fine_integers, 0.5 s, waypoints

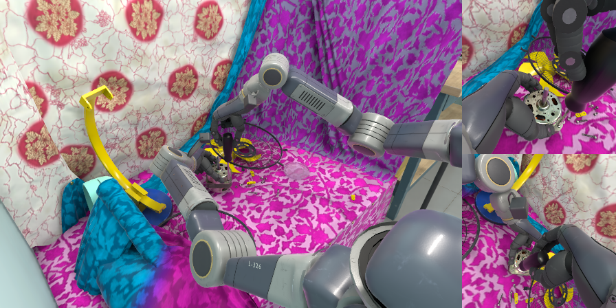R 631 -24 188, -2 3 -100, 87 50 -1, 20, tips 14 28 123, 24 64 125, 6 64 124, -10 40 59, -21 38 54. L 675 -15 60, -28 -58 -76, -90 43 0, 68, tips 15 -6 125, 24 -89 125, 7 -89 125, -11 -43 56, -22 -42 51. Camera 73 441 675, 61 -52 -59, -66 -75 -2
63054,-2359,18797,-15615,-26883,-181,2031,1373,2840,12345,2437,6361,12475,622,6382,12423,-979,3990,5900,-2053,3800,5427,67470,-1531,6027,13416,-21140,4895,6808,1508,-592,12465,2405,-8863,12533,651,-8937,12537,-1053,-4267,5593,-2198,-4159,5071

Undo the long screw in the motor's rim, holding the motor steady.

62796,-2693,18626,-3040,-31230,-350,568,1651,4584,11806,2224,5436,12250,587,5568,12157,-999,4017,5855,-1990,3786,5441,67486,-1524,6045,13423,-21136,4903,5332,1908,-4891,11564,2105,-6662,12333,547,-6545,12037,-1075,-4290,5576,-2122,-4081,5137
